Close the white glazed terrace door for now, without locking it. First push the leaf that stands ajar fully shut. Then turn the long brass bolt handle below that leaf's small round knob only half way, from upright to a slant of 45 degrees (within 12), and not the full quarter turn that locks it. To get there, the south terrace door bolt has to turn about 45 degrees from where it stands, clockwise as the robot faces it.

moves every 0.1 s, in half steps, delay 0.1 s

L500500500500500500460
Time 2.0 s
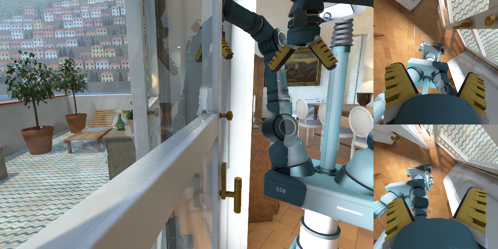C511 R525483455500600500425500566087e593462496 L571496388500600500425500566087e653464394

L488504498498506506460
L470510496493514515460
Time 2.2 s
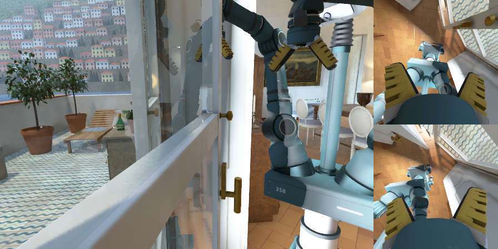C511 R525483455500600500425500566087e593462496 L570496388500600500425500566087e653464394

L456516494489522521500
L449518494487524527500
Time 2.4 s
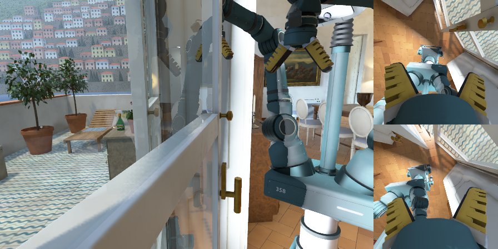C511 R525483455500600500425500566087e593462496 L566497387493600497429497571087e653464394

L449518494487524527500
L449518494487526527500
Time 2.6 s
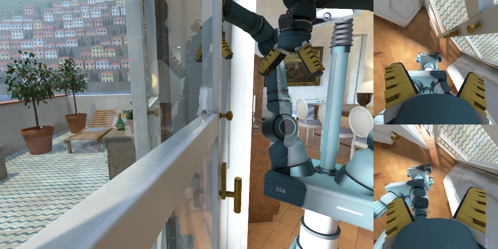C511 R525483455500600500425500566087e593462496 L561499387484598493436495577087e653464393

L448518493487526527500
L447516495489524528460
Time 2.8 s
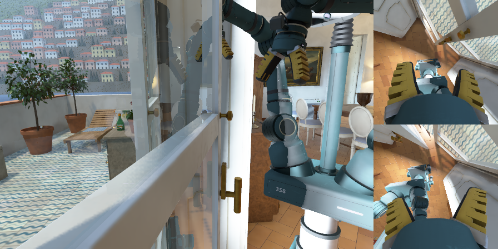C511 R525483455500600500425500566087e593462496 L556501386474596490444493583060e652464393

L449514496489524528460
L448514497487526527466
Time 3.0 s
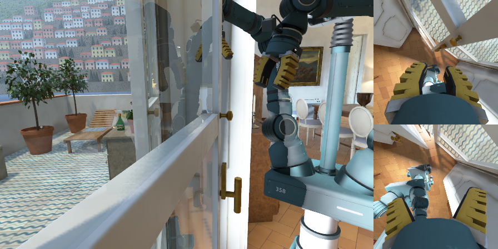C511 R525483455500600500425500566087e593462496 L550502385464593489452492587027e652464393

L446514499486526529500
L447514501489524528500
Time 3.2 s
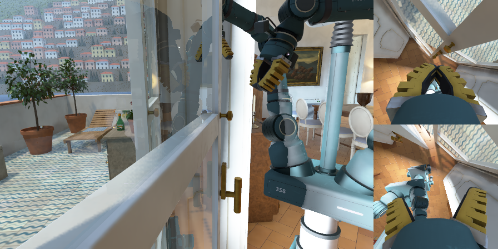C511 R525483455500600500425500566087e593462496 L545504385455588488462492592000e652464392

L447512501489524528500
L446510503487526527500
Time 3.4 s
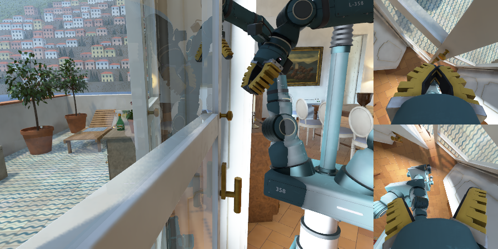C511 R525483455500600500425500566087e593462496 L539505385446583489470493595000e651464392

L446506505487526527500
L446506509487524527500
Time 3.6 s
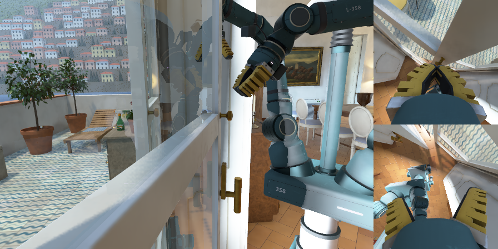C511 R525483455500600500425500566087e593462496 L533506385437577491480496598000e649465391

L446504511491522527500
L444502515494520523500
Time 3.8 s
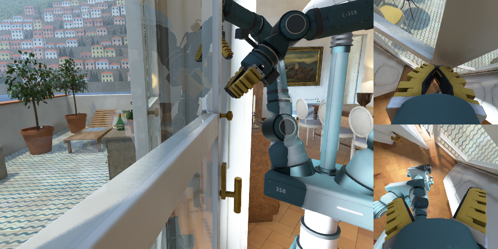C511 R525483455500600500425500566087e593462496 L528507386429570493489499599000e647465390

L435500518497518522500
L423498523499516521500
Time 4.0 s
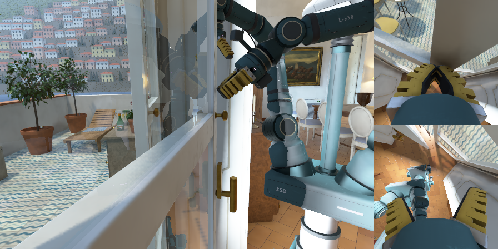C511 R525482455500600500425500566087e593462496 L523507388424564497496500600000e644466389

L418498523500516519500
L419498521501514517500
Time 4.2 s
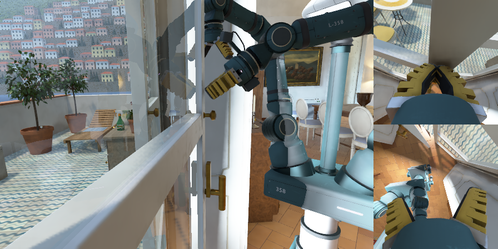C511 R525483455500600500425500566087e593462496 L514507390419559501501500600000e639468388

L422500514501512515500
L420500511501510515500
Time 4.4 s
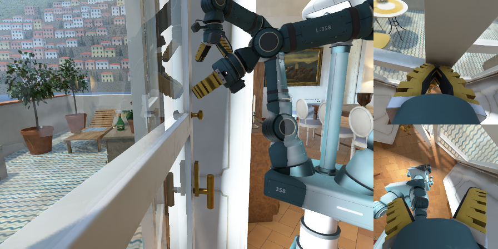C511 R525483455500600500425500566087e593462496 L506507392416554505506500600000e632471386

L421502509501508511500
L423502508501506509500
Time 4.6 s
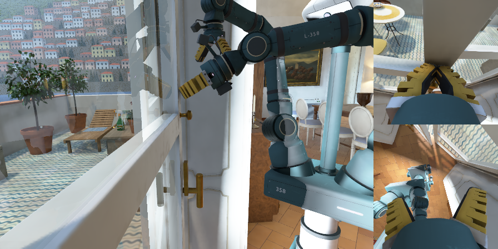C511 R525483455500600500425500566087e593462496 L497507393414550509510500600000e626475384

L430500506502504507500
L438500502500504506500
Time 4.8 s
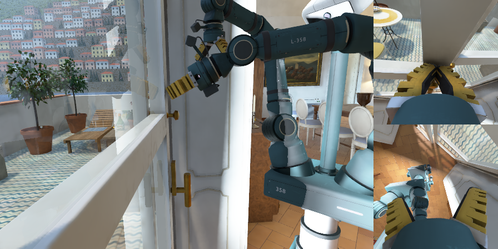C511 R525483455500600500425500566087e593462496 L489507394413548511512500599000e618480384

L449500502
L456500500
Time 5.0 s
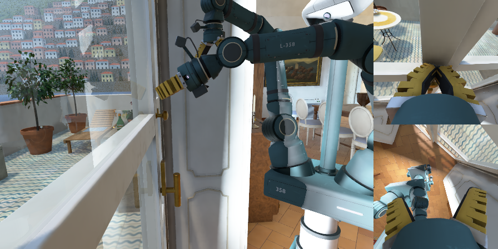C511 R525483455500600500425500566087e593462496 L483507394412546512513500599000e612484384

L466500501
L472500501501500503500
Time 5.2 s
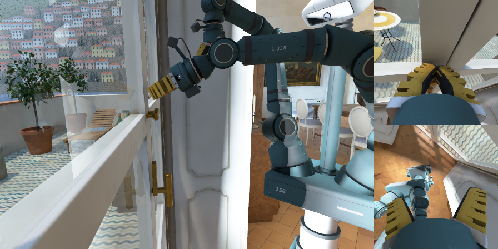C511 R525483455500600500425500566087e593462496 L479507394412546512514500599000e607488385

L484500499
L488500498
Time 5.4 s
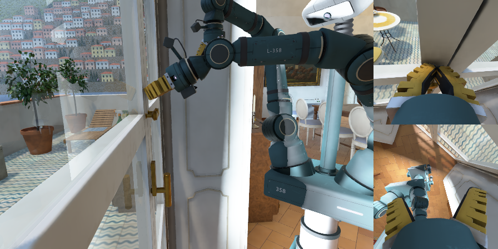C511 R525482455500600500425500566087e593462496 L477507394412546512514500599000e604490385

hold
hold
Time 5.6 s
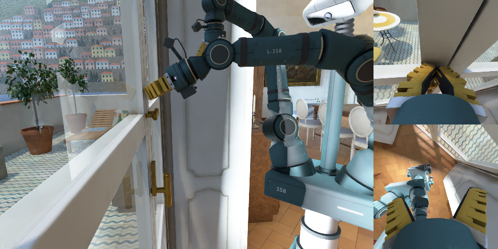C511 R525482455500600500425500566087e593462496 L477507394412545512513499599000e604491385

L492500497
L515508501499500504500
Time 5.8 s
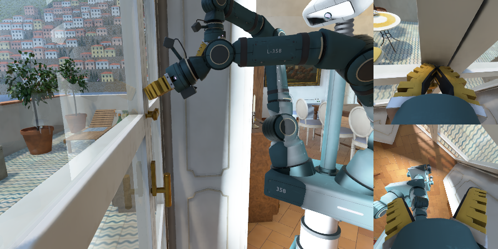C511 R525482455500600500425500566087e593462496 L477507394412545512513499599000e604490385

L539522503500498506540
L564546504501496511540
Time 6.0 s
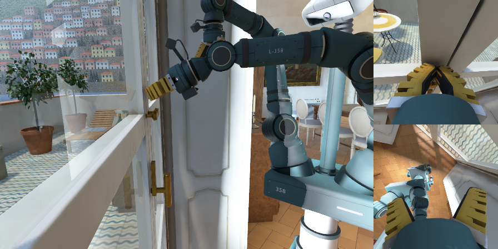C511 R524483455500600500425500566087e593462496 L479508394411544511513500599000e606489385

L575566504501492517540
L561584506500492519540
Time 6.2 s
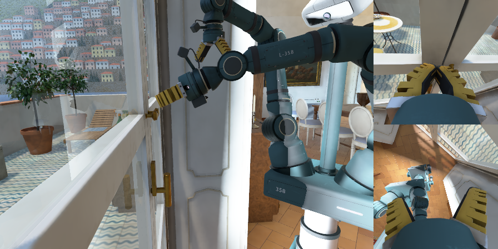C511 R525483455500600500425500566087e593462496 L486513395409539510511500599008e612483385

L544596506500492519540
L531600502503492518519
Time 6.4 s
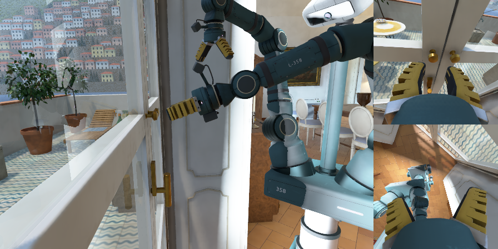C511 R525482455500600500425500566087e593462496 L492523395406533507508501600048e617478389

L523602499502492520500
L515606499500490519500
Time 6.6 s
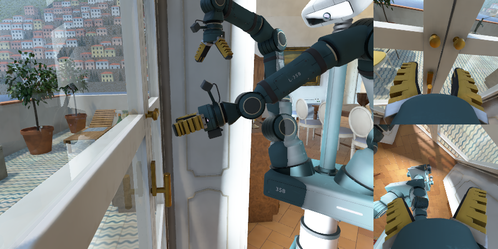C511 R524483455500600500425500566087e593462496 L495533396404526505505501600062e616477393

L506604502500490519500
L495606503500490519500
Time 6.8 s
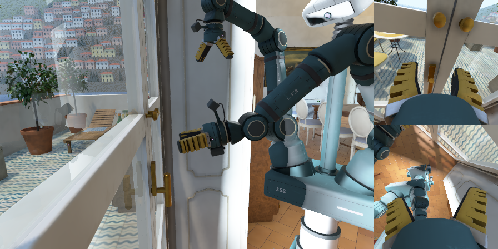C511 R525483455500600500425500566087e593462496 L497544395402519501501501600062e611480396

L487604500500492519500
L477598499502492520500
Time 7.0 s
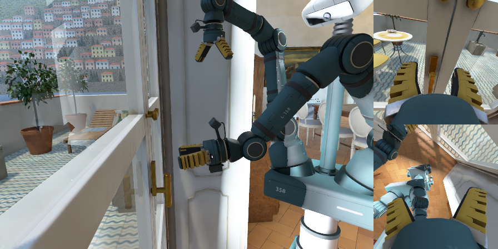C511 R525483455500600500425500566087e593462496 L496555396401513498498501600062e604486398

L468592500502492520500
L462576500499494515500
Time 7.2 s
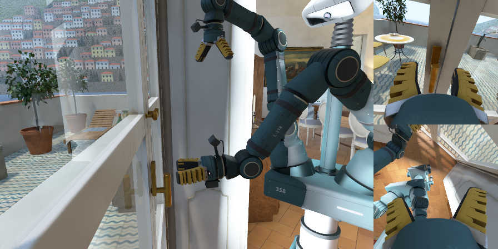C511 R525483455500600500425500566087e593462496 L493565395400506495495500600062e596494398

L460560499499496508483
L465538497501498504500
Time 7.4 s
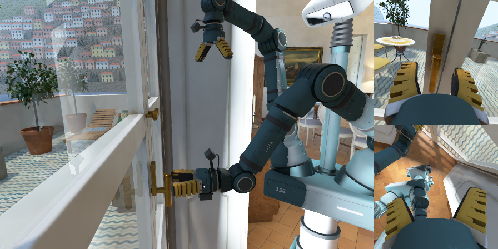C511 R524483455500600500425500566087e593462496 L489573395400501493493501600062e589503398

L472524497
L484510499
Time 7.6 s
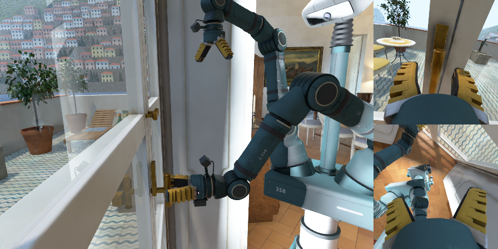C511 R525483455500600500425500566087e593462496 L486577395400500493493500600062e586509399

hold
hold
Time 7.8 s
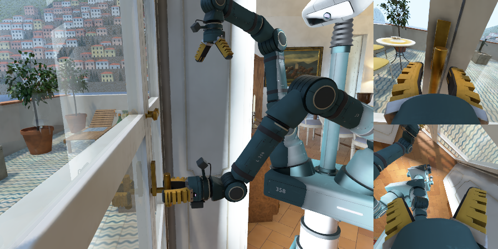C511 R525483455500600500425500566087e593462496 L484577395400500493493500600047e585511399

L501500498500500500460
L500500500500500500460
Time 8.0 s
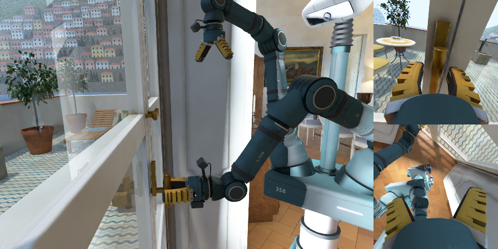C511 R525483455500600500425500566087e593462496 L484577395400500493493500600042e585511399

L500500500500500500467
hold
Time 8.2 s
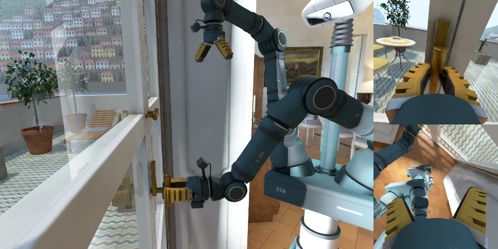C511 R525483455500600500425500566087e593462496 L484577395400500493493500600017e585511399

L500500500496500499500
L498500499482500498500
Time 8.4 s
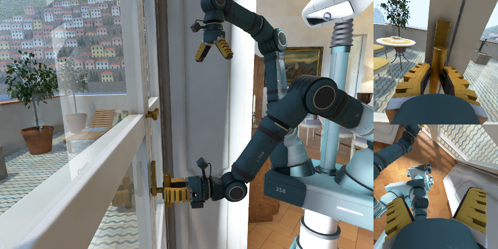C511 R525483455500600500425500566087e593462496 L484577395400500493493500600017e585511399

L498500499461500497500
L500500500442500497500
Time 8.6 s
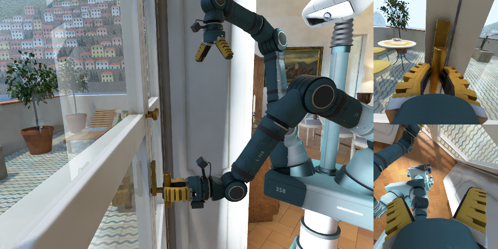C511 R525483455500600500425500566087e593462496 L484577395400500493493509599017e585511400

L500500500430500496500
L500500500428500495500
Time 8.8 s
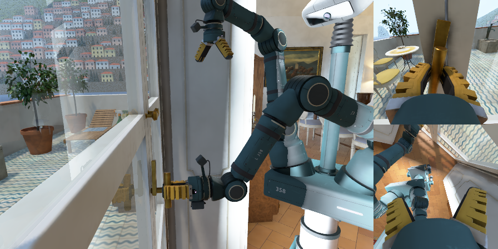C511 R525483455500600500425500566087e593462496 L484577395400500493493531595017e584510404

L500500500434500497500e493506559
L500500500450500498500
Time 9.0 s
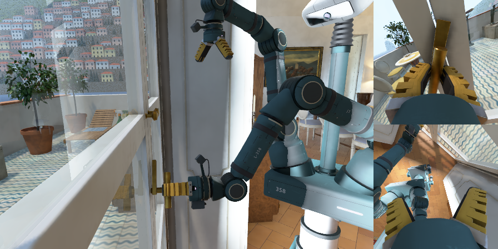C511 R525483455500600500425500566087e593462496 L484577395400500493494554584017e583510409

L500500500465500497500
L500500500484500499500
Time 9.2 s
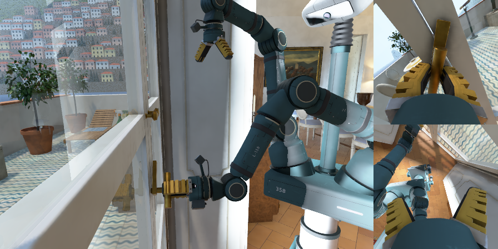C511 R525483455500600500425500566087e593462496 L484577395400500493494567574017e583511415

hold
hold
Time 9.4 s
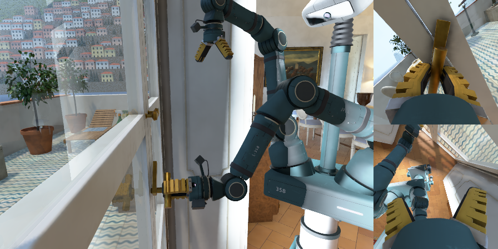C511 R525483455500600500425500566087e593462496 L484577395400500493495571571017e583511416

L500500500500500500525
hold
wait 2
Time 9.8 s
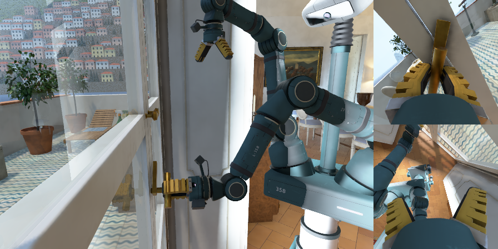C511 R525483455500600500425500566087e593462496 L484577395400500493495571571017e583511416

hold
hold
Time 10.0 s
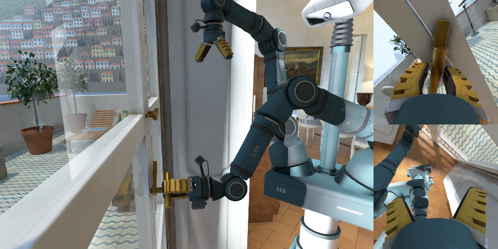C511 R525483455500600500425500566087e593462496 L484577395400500493495571571041e583511416

L502500501500500500540
L523500501500500500540
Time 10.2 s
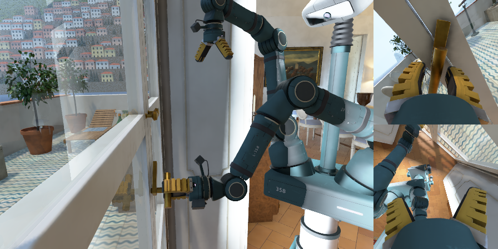C511 R525483455500600500425500566087e593462496 L484577395400500493495571571049e583511416

L547500503500500500528
L577500504
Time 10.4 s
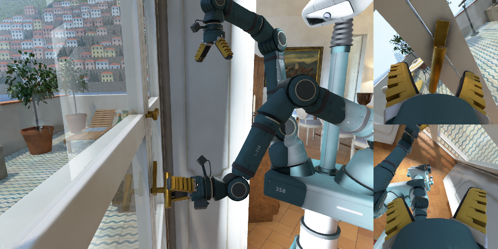C511 R524483455500600500425500566087e593462496 L487578395400500493495571571086e583510417

L593500506
L599498506
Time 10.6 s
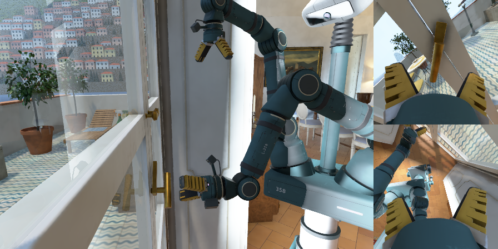C511 R525483455500600500425500566087e593462496 L496578396400500493495571571087e585507417

L595500506
L577500504
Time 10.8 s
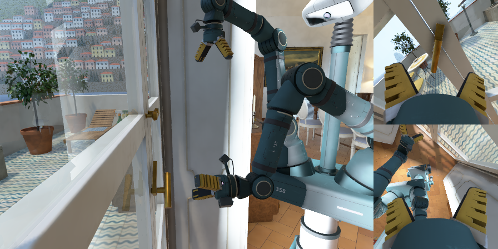C511 R525483455500600500425500566087e593462496 L506577397400500493495571571087e588502417

L554500503
L529500501
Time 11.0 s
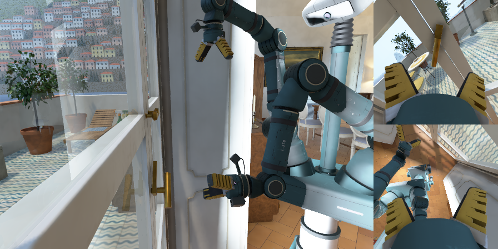C511 R525483455500600500425500566087e593462496 L514577397400500493495571571087e589500418

hold
L500500500
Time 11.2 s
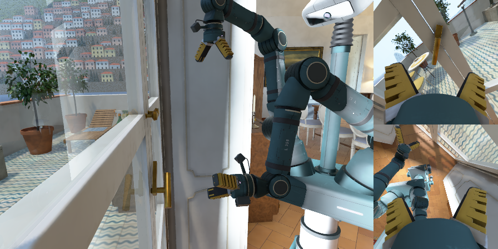C511 R525483455500600500425500566087e593462496 L516577397400500493495571571087e590499418

hold
hold
